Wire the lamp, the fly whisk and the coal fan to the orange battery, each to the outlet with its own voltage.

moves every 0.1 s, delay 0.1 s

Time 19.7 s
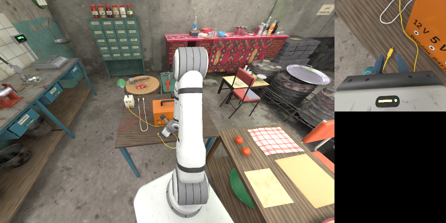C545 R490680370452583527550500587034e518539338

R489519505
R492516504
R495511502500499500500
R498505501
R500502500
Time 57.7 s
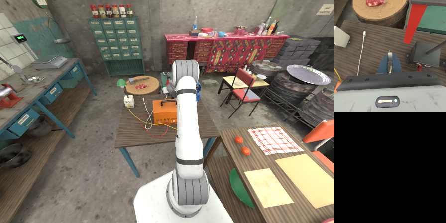C545 R500653458468577555590506544012e518553352

R557502494498507500500
R558499498502508500500
R558497501504509500500
R557498501505509499500
R557502501506508499500
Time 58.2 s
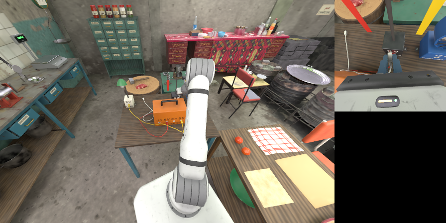C545 R530653456475576560595506531012e531551349

R555511499506508500500
R552520497506507500500
R548528496506506499500
R544533497506506499500
R539537498506505499500
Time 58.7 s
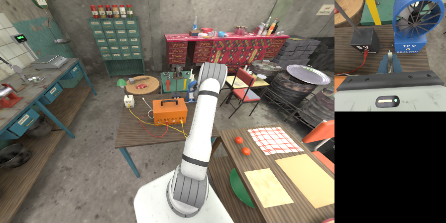C545 R557663454484569570598503519012e544555350

R534538501506505499500
R525531507505504499500
R516523511503503499500
R508512511
R502505507
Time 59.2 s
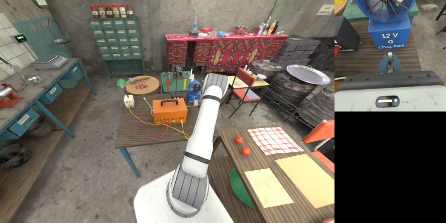C545 R571679457490564576599501512012e554569357

R500500503
hold
hold
hold
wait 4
R499499506
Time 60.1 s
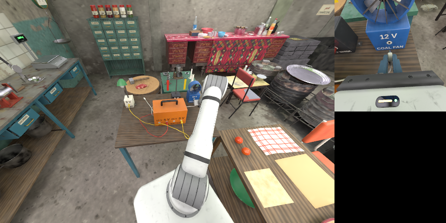C545 R571679458490564576599500512012e554571358

R498499511501500500500
R498500513
R499500512
R499500510
R499500509
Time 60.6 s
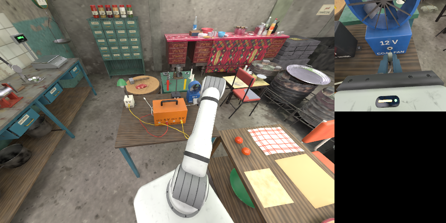C545 R570679464490563577599500512012e553574360

R499500508
R498499508
R498500510
R498500511
R498500510
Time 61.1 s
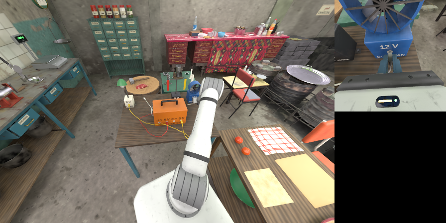C545 R570679467490564576599500512012e552576361

hold
R499500503
R499500501
R500500499
R500500498
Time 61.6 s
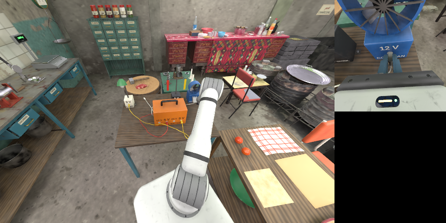C545 R570679467491563577599500512012e552576361

hold
hold
R500499498500500500510
hold
hold
hold
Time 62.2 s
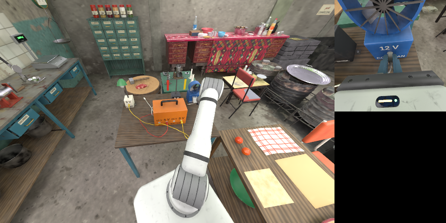C545 R570679467491563577599500512013e552576361

R500499499
R500494497
R499485493
R495472487
R488461485500499500506
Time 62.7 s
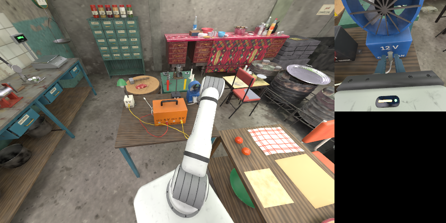C545 R570676465490563577599500512022e552573359

R475457489
R462460495499498501512
R453467499499498501500
R449471499499497501500
R447475499499497500500
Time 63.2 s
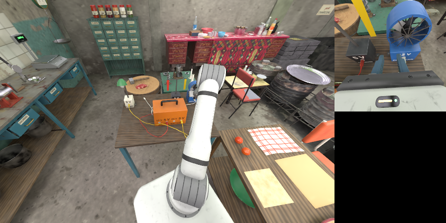C545 R555656461488563577599501514034e543556351

R446478499499497500500
R444482498498498500500
R444485496498498500500
R443487494498498500500
R443490493498498500500
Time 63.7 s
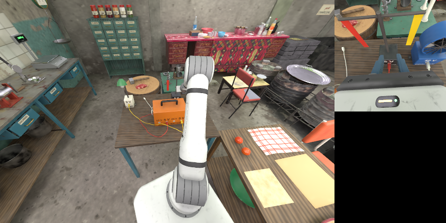C545 R527646460485565574598501518034e528547346

R443493494498499499500
R442497495498499499500
R442503499498499499500
R443509504498498499500
R446516510
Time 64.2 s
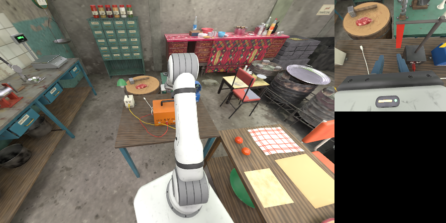C545 R497643458485568572598500520034e513545344

R448520514
R451525516
R453528518
R455531518501500500500
R457533517
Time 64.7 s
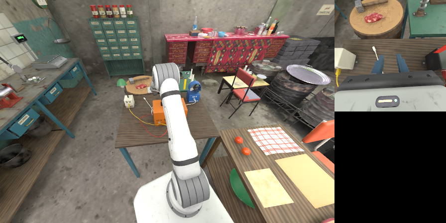C545 R470655465484569570598500522034e499558353

R459534515502501500500
R462534514
R468529511502501501500
R476523508
R486513505
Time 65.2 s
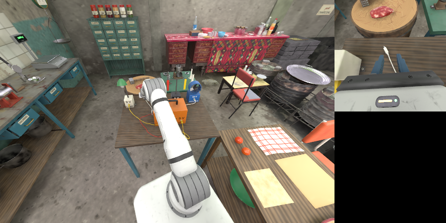C545 R450672472485568572598500520034e486578360

R493506503501500500500
R497502501
hold
hold
hold
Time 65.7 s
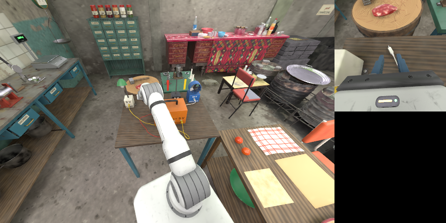C545 R445676474485567573598500520034e483584361

hold
R501499500
hold
R501499500
hold
R500499500
hold
R500500500
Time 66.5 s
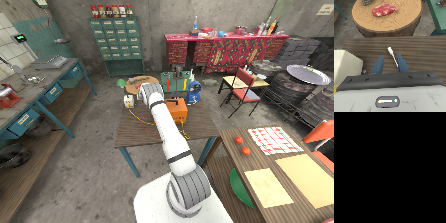C545 R445676474485567573598500520034e483583361

R500502503
R499505506
R498509510
R498513514500500499500
R498514516
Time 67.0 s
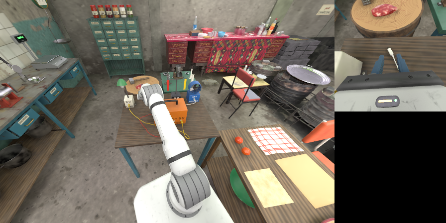C545 R445678476485567573598500520034e483587363

R497514516500499500500
R497513515
R498513513500499501500
R498511510
R499509507
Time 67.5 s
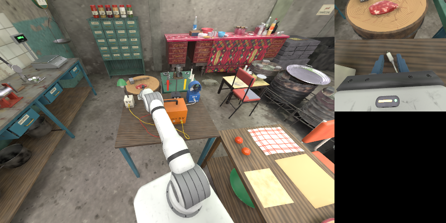C545 R444686484485567572598499521034e483601366

R499505504
R500503502
hold
hold
hold
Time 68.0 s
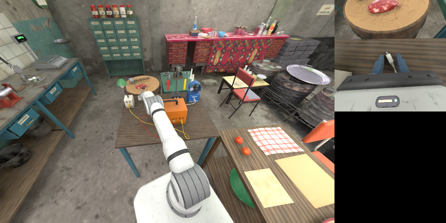C545 R443689486484567572598500521034e483607367

R500499500500500500466
hold
hold
hold
hold
hold
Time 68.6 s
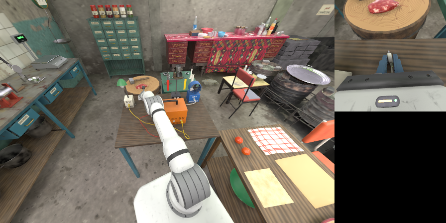C545 R443689486484567572598500521013e483607367

hold
hold
R500493499
R500486498
R500475491499500498500
R501469482497500496500
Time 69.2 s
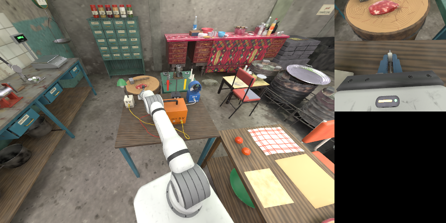C545 R443686486484567572598500521012e483604367

R502472467495501494500
R503481454494502492500
R505488447495502491500
R507490445495502491500
R508493444496502491500
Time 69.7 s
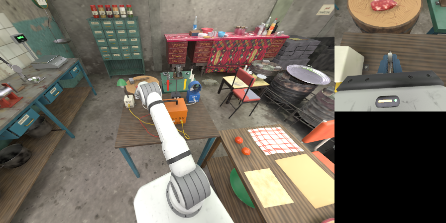C545 R445674468493573568597490520012e481579358

R508494444497502492500
R509495444498502492500
R511495445499502492500
R512496445500501493500
R512497446500501493500
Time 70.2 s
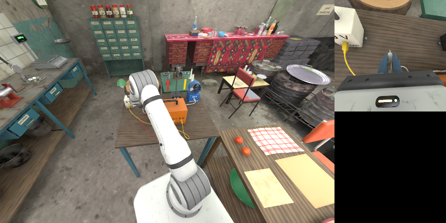C545 R449670439506576565596477518012e478560345

R513498446501501493500
R515499446502500494500
R517499447502500494500
R519499448503500494500
R522500450504500495500
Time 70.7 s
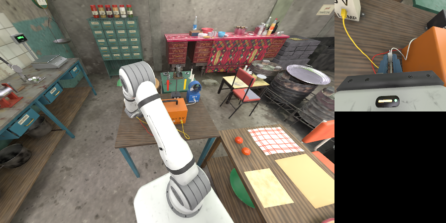C545 R456669411514573567593466517012e477548332

R526501452504500495500
R533501457505500495500
R538502463506499494500
R544504473506500494500
R546506483505500495500
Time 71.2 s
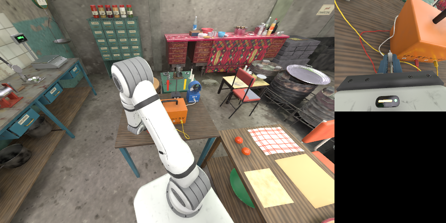C545 R471669388520565574589456515012e477542324

R539510491504501496500
R528512496503501497500
R515510499
R507507500501500499500
hold
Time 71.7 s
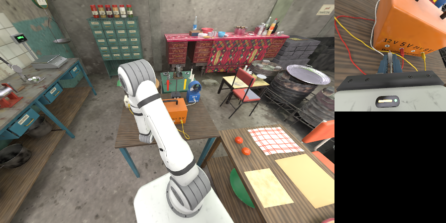C545 R488673383524558577586450511012e478547331

hold
hold
R500500500
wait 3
R499501500
hold
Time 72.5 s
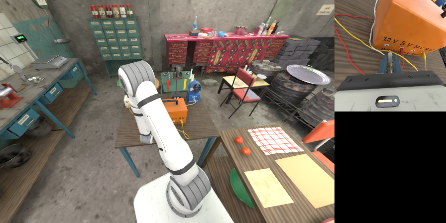C545 R489674383524558578586450511012e477548332

R500500500
hold
hold
R500500501
R499501505
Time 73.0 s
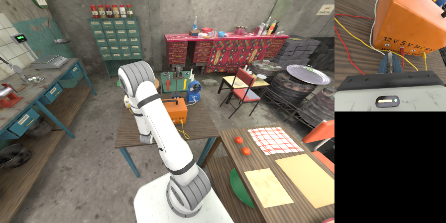C545 R488675383524558578586450511012e477548332

R498500513
R498501518
R499504514
R499508506
R499509501
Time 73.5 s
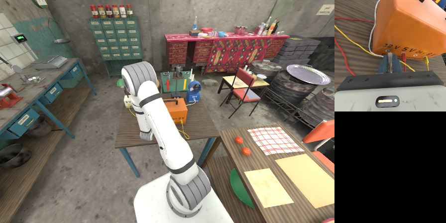C545 R488676389524558578586450511012e478549335

R500508500
R500504501
hold
R500499502
R500499503
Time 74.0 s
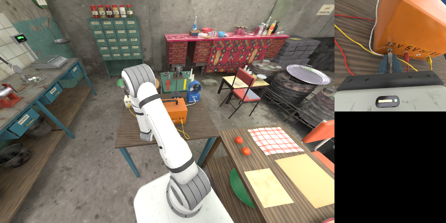C545 R487679389524558578586450511012e477552337

R500500505
R499500508
R499500510
R499500512
R499500511
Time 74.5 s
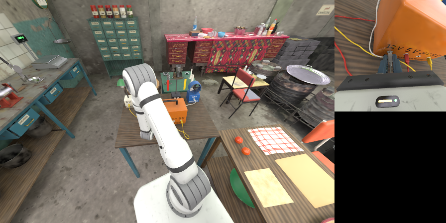C545 R487678392524559577586450511012e478552338

hold
R500500504
R500500501
R501500500
R501500499
